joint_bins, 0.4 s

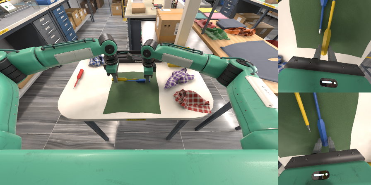R joints 81 23 -83 93 82 -94 -21, 594 -50 21, 0 0 -100, 100 0 0, 22. L joints 89 36 -89 104 89 -91 -22, 568 137 56, 0 0 -100, -100 0 0, 22. Torso joints 525. Base. Head 0 52. Camera 131 0 488, 61 0 -79, 0 -100 0

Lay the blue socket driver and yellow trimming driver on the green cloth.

128 128 128 128 128 128 128 85 130 124 123 124 129 132 129 40 126 128 128 128 128 128
